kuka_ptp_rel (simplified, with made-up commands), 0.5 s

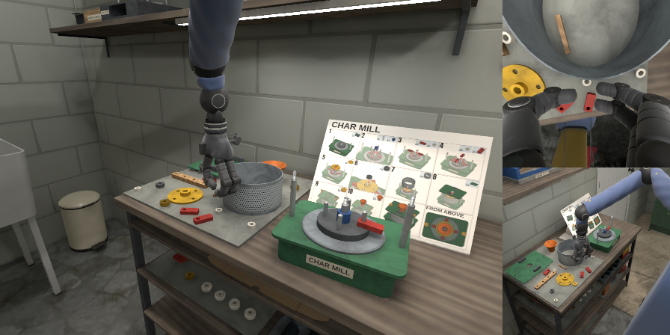R joints 106 27 -124 102 -61 8 -105, 762 -131 82, 0 1 -100, -4 -100 -1, 28, tips 0 -26 159, 15 24 160, -15 25 160. Torso joints 733. Base. Camera 351 -758 433, 61 71 -35, 76 -65 1

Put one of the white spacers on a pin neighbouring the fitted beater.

PTP_REL {A1 -4.00, A2 -0.69, A3 -1.05, A4 -1.93, A5 2.21, A6 -3.01, A7 -0.98}
